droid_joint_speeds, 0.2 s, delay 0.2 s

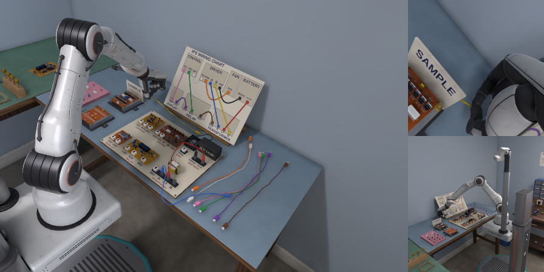R joints -28 35 95 -48 19 43, 703 311 868, 6 -8 -99, 95 30 3, 0, tips 24 59 154, 27 75 156, 10 64 89, -14 61 80, -31 59 72. Torso joints 502. Base. Camera -128 -598 1719, 62 42 -66, 63 -77 11

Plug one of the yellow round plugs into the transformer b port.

[0.13, -0.25, 0.19, 1.24, -0.42, -0.97, 1.00, 0.000, 0.000, 0.000, 0.000, 0.000, 0.000, 0.000, 0.000, 0.000, 0.000, 0.000, 0.000, 0.000, 0.000, 0.000, 0.000, 0.000, 0.000, 0.00]
